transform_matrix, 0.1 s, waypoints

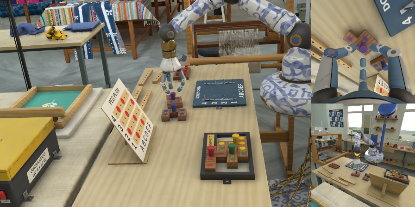R 574 -142 78, 0 0 -100, -13 99 0, 40, tips 0 -28 146, 24 14 146, -24 14 146. Base. Camera 771 1461 727, -7 -91 -40, -99 12 -10
matrix: -0.992 -0.128 0.002 0.574 -0.128 0.992 -0.004 -0.142 -0.001 -0.004 -1.000 0.078; gripper: 0.040; thumb: 0.000 -0.028 0.146; index: 0.024 0.014 0.146; middle: -0.024 0.014 0.146
base: 0.000 0.000 0.000

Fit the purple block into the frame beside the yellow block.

matrix: -0.991 -0.132 -0.001 0.574 -0.132 0.991 -0.005 -0.141 0.002 -0.005 -1.000 0.052; gripper: 0.032; thumb: 0.000 -0.024 0.146; index: 0.021 0.012 0.146; middle: -0.020 0.012 0.146
base: 0.000 0.001 0.000
